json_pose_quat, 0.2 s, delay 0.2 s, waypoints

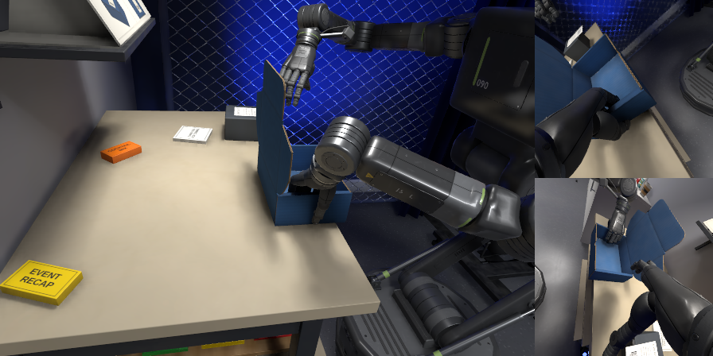R 466 -217 963, 0 1 -100, 49 87 1, 96, tips 15 -36 106, 21 129 107, 4 130 108, -13 131 104, -31 125 83. L 508 121 819, 1 10 -99, 0 99 10, 4, tips 15 -44 122, 21 -62 124, 5 -63 123, -13 -63 122, -27 -62 109. Base. Camera 737 648 1234, -19 -84 -50, -98 18 8
{"right": {"position": [0.466, -0.217, 0.963], "rotation": [0.001, 0.256, 0.967, 0.003], "gripper": 0.096, "thumb": [0.015, -0.036, 0.106], "index": [0.021, 0.129, 0.107], "middle": [0.004, 0.130, 0.108], "ring": [-0.013, 0.131, 0.104], "little": [-0.031, 0.125, 0.083]}, "left": {"position": [0.508, 0.121, 0.819], "rotation": [0.004, 0.000, 0.999, 0.050], "gripper": 0.004, "thumb": [0.015, -0.044, 0.122], "index": [0.021, -0.062, 0.124], "middle": [0.005, -0.063, 0.123], "ring": [-0.013, -0.063, 0.122], "little": [-0.027, -0.062, 0.109]}, "base": [0.000, 0.000, 0.000]}

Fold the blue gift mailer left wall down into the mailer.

{"right": {"position": [0.470, -0.217, 0.961], "rotation": [0.002, 0.261, 0.965, 0.006], "ring": [-0.013, 0.130, 0.105], "little": [-0.031, 0.125, 0.084]}, "left": {"position": [0.511, 0.120, 0.817], "rotation": [0.000, -0.006, 0.999, 0.051], "gripper": 0.001, "thumb": [0.016, -0.070, 0.108], "index": [0.020, -0.045, 0.117], "middle": [0.005, -0.058, 0.121], "ring": [-0.012, -0.060, 0.121]}, "base": [0.092, 0.000, 0.004]}
